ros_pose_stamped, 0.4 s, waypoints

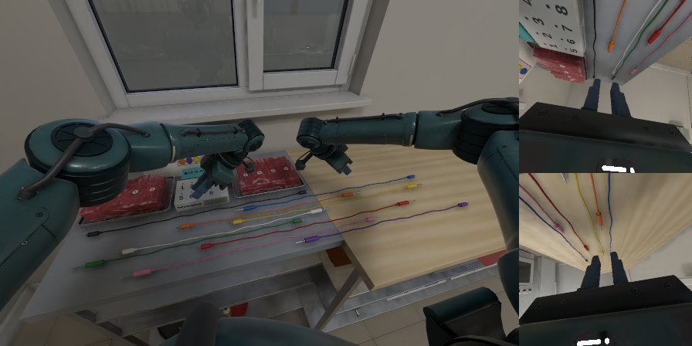R 512 -399 139, 5 -71 -70, 100 8 -1, 20. L 517 52 143, 0 71 -70, -100 0 0, 20. Base. Head -14 39. Camera 112 -21 507, 75 -19 -63, -25 -97 0
right_pose: {position: {x: 0.5115, y: -0.3995, z: 0.1392}, orientation: {x: 0.623, y: 0.681, z: -0.264, w: 0.280}}
right_gripper: {position: 0.0199}
left_pose: {position: {x: 0.5172, y: 0.0518, z: 0.1433}, orientation: {x: -0.651, y: 0.654, z: 0.273, w: 0.273}}
left_gripper: {position: 0.0199}
base: {forward: 0.0000, left: 0.0000, turn_left: 0.000}
head: {pan: -0.249, tilt: 0.679}

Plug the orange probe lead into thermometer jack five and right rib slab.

right_pose: {position: {x: 0.5111, y: -0.4094, z: 0.0511}, orientation: {x: 0.629, y: 0.675, z: -0.267, w: 0.278}}
left_pose: {position: {x: 0.5177, y: 0.0568, z: 0.0536}, orientation: {x: -0.651, y: 0.654, z: 0.273, w: 0.273}}
base: {forward: 0.0000, left: -0.0001, turn_left: 0.000}
